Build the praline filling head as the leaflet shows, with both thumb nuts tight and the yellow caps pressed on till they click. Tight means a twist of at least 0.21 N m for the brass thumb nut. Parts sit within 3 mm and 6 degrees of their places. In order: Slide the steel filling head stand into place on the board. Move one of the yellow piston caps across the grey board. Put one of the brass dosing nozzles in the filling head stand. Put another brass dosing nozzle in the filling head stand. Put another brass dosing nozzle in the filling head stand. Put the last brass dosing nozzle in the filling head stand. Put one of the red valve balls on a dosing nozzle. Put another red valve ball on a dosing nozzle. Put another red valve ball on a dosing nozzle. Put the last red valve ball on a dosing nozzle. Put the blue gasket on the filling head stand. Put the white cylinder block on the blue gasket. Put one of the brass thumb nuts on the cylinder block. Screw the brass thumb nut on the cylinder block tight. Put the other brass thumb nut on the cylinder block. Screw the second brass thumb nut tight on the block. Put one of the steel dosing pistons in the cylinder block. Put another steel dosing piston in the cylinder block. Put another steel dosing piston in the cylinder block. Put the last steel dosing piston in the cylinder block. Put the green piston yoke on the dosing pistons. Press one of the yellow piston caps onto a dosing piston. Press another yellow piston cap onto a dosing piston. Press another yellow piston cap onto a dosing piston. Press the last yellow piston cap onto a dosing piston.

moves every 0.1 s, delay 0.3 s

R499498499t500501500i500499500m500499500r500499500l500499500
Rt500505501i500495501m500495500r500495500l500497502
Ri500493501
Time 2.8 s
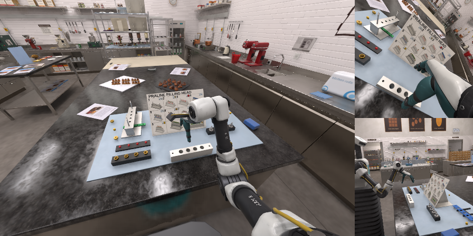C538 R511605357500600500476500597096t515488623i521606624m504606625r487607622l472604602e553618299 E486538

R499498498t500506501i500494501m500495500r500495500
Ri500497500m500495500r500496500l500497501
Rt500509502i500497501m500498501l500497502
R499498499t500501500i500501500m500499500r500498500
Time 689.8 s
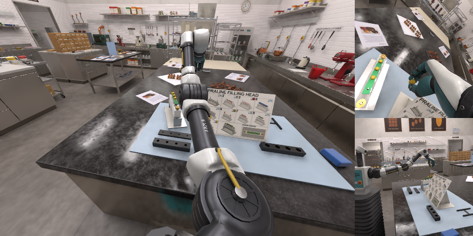C536 R528554439500600500512500599007t515536624i524557625m506558625r490543556l478542551e516548349 E442534

R468535487500502500500
R467540486
R470542487500502501500
R473542488500502501500
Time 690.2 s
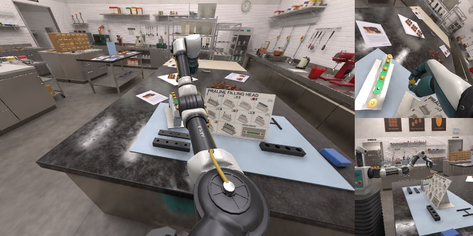C536 R517563436501600500514500599007t515536624i524557625m506558625r490543556l478542551e517564349 E442534

R478538490
R483533492500501501500
R491524495
R496517497
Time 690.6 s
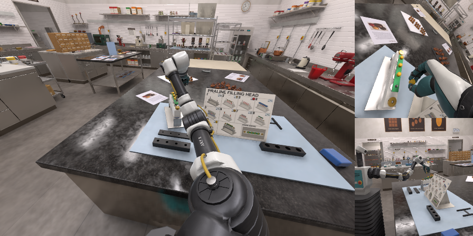C536 R506579432500600500517499599007t515536624i524557625m506558625r490543556l478542551e523577347 E442534

R499508498
hold
hold
R500498498
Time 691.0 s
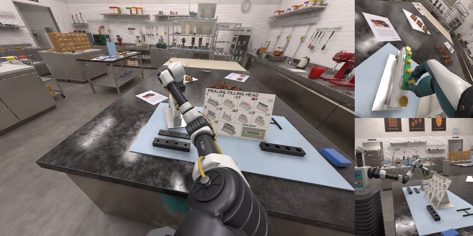C536 R503589431500600500517500598007t515536624i524557625m506558625r490543556l478542551e528584345 E442534

hold
R500499498
R500501499
R499503499
R500503499t501521492
R500503499
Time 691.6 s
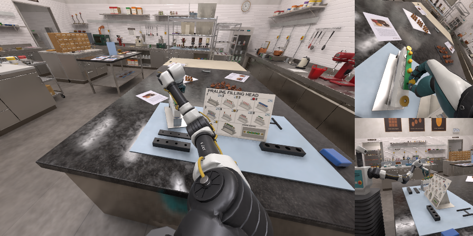C536 R503589431500600500517500598007t515536624i524557625m506558625r490543556l478542551e528584345 E442534

R501502498
R500502498
R500500498
hold
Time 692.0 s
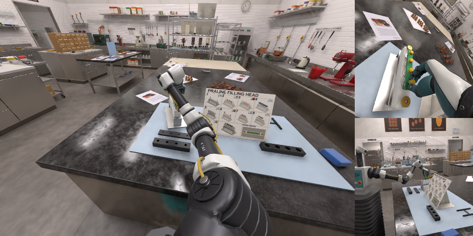C536 R502591431500600500517500598007t515536624i524557625m506558625r490543556l478542551e529585344 E442534

hold
hold
hold
R500498499
